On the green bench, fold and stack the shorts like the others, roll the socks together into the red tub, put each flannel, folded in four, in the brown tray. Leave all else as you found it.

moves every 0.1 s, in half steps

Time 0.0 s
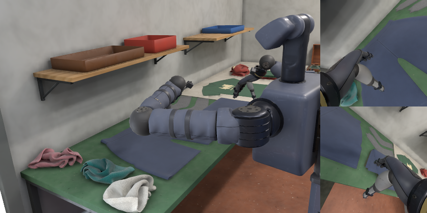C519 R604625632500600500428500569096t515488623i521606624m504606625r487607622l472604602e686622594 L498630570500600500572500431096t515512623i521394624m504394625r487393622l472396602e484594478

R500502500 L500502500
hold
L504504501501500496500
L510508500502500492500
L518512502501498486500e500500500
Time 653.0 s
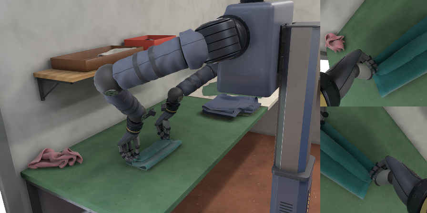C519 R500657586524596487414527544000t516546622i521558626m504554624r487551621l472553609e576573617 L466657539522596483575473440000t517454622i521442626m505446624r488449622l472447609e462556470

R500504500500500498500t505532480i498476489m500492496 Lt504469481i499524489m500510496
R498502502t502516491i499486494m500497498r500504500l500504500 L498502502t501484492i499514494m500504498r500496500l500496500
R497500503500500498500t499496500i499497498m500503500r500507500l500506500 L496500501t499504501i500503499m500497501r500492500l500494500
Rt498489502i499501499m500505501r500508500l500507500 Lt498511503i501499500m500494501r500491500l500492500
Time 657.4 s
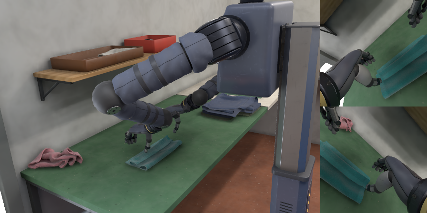C519 R501642581472595513413469538062t515509625i521586626m503586626r488586621l473588609e595579616 L473642538477595520570530435062t514492624i521415625m504414625r487414622l473412609e464564452

R486528489508504520500t500493500i500506500m501507500r500507500l500504499 L505530515515496516500t500506500i500493500m500494500r500494500l500495499
R491530496506504518500l500504499 L502530509513496513500
R492530500e495514487 L499530506l500497499
R495532503501502504500r500501500e491508494 L497532503503498503500
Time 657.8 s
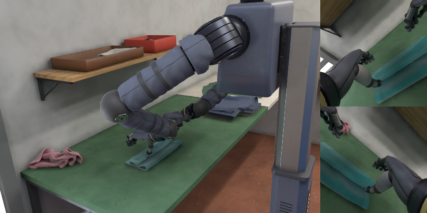C519 R499648581463591518417459539072t515503625i521590626m504591626r488591621l473591608e595584612 L472648541470591527569540440072t514496624i521409625m504410625r487409622l473408608e468572454

R496534501 L495534503r500499500
R498534502 L496534501
R500522502 L498520502
hold
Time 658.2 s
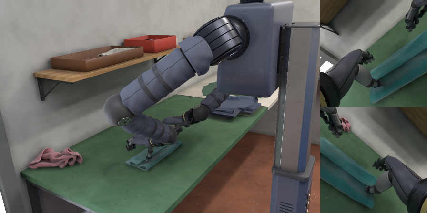C519 R498653581463591518418459539072t515503625i521590626m504591626r488591621l473592608e594587610 L472653541469591527569541440072t514497624i521409625m504410625r487409622l473408608e470575456

hold
hold
R493504503500500498500 L495506503
R487504505 L490508506500502500500
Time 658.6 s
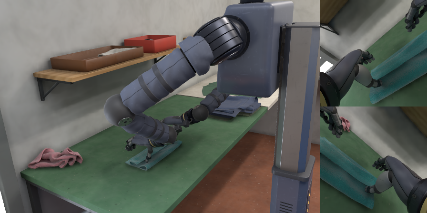C519 R498653581463591518417459539072t515503625i521590626m504591626r488591621l473592608e593587610 L471653541469591527569541440072t514497624i521409625m504410625r487409622l473408608e470575456

R486506507 L488508508
R488506508 L488506508
R490506508 L488504508
R488504508 L488504508e494488507
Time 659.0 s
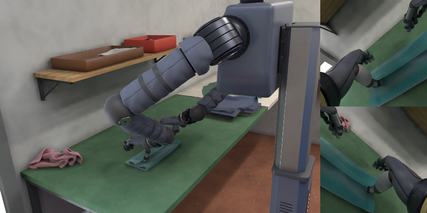C519 R495654583464591518417460539072t515503625i521590626m504591626r488591621l473592608e592587609 L469654543470591527568541439072t514497624i521409625m504410625r487409622l473408608e470575456

R488504508 L488504508
R486502509 L486502509
R486502509 L486502509
R486500509t501500500 L486500509
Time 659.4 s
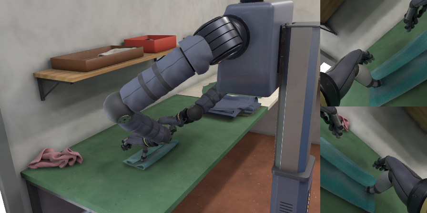C519 R492654585464591518417460539072t515503625i521590626m504591626r488591621l473592608e590587609 L466654545470591527568541439072t515497624i521409625m504410625r487409622l473408608e469574458

R486500509 L485500511
R485500511 L485500511
R485500511 L485500511
R485498511 L485498511
